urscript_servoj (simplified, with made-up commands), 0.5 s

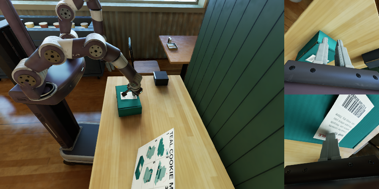R joints -18 54 22 71 43 38 -73, 492 45 874, -7 41 -91, -81 50 29, 0. L joints 22 12 30 140 -48 -18 -16, 295 229 952, 25 -15 -96, 67 74 6, 20. Torso joints 764. Base. Camera 560 -655 1545, -1 72 -69, 100 5 3
right: servoj([-0.3060, 0.9489, 0.3770, 1.2348, 0.7422, 0.6597, -1.2788])
right: rq_move(255)
left: servoj([0.3821, 0.2048, 0.5232, 2.4386, -0.8396, -0.3115, -0.2849])
left: rq_move(200)
set_torso([0.764])
set_base([0.000, 0.000, 0.0000])

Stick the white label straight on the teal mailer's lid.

right: servoj([-0.3062, 0.9596, 0.3775, 1.2271, 0.7442, 0.6572, -1.2828])
left: servoj([0.4132, 0.2365, 0.4782, 2.4570, -0.9021, -0.3211, -0.2473])
